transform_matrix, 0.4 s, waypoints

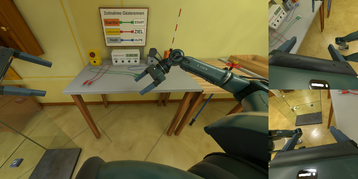R 444 -198 127, 13 78 -61, 98 -19 -4, 110. L 455 146 245, 18 -78 -61, -92 9 -38, 110. Base. Camera 108 -32 397, 73 -29 -62, -38 -93 0
right matrix: 0.148 0.981 0.130 0.444 0.593 -0.193 0.782 -0.198 0.792 -0.039 -0.609 0.127; gripper: 0.110
left matrix: -0.347 -0.921 0.179 0.455 -0.625 0.085 -0.776 0.146 0.699 -0.381 -0.605 0.245; gripper: 0.110
base: 0.000 0.000 0.000

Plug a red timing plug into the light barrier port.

right matrix: 0.148 0.980 0.129 0.444 0.592 -0.192 0.783 -0.198 0.792 -0.040 -0.609 0.127
left matrix: -0.347 -0.921 0.178 0.456 -0.626 0.086 -0.775 0.145 0.699 -0.380 -0.606 0.245
base: 0.033 -0.029 0.082
